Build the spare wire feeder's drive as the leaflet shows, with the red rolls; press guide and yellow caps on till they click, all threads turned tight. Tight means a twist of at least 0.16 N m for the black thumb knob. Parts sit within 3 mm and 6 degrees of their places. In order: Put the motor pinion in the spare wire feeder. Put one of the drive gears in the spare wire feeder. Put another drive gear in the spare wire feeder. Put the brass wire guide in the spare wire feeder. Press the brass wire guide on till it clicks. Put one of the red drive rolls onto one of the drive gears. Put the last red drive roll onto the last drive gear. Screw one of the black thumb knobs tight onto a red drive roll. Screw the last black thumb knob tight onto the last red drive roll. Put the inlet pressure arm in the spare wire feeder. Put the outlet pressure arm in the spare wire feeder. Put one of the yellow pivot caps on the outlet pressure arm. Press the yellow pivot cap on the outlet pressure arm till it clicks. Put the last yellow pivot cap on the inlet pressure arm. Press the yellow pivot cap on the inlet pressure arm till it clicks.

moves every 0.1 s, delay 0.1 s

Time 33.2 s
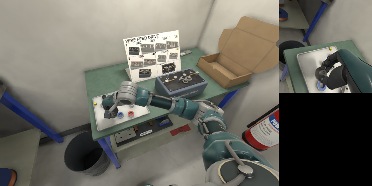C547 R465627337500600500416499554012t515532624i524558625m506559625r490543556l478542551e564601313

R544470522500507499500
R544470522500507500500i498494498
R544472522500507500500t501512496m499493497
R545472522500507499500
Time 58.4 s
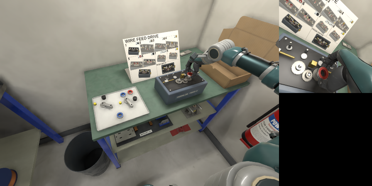C547 R573608389500600500481500598030t515522625i524567626m507567625r490543556l478542551e609555288

hold
hold
hold
R498498498
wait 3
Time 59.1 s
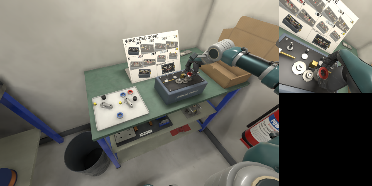C547 R572607389500600500481500598030t515522625i524567626m507567625r490543556l478542551e609555288

hold
R500501499
R500502500
R500502500
hold
R499501499
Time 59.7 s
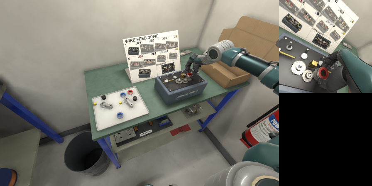C547 R573608390500600500481500598030t515522625i524567626m507567625r490543556l478542551e609555289

R499503498
R499504498
R499504498
R499503499
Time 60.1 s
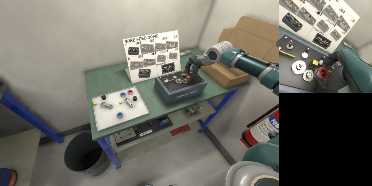C547 R573610390500600500481500598030t515522625i524567626m507567625r490543556l478542551e609555289

hold
R499501498
R499501498
R499502498
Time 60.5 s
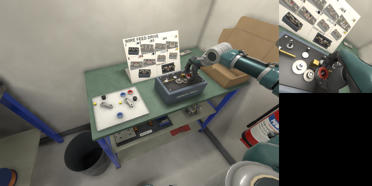C547 R573611390500600500481500598030t515522625i524567626m507567625r490543556l478542551e608556289

R499503499
R499504499
R499503498
R499503498
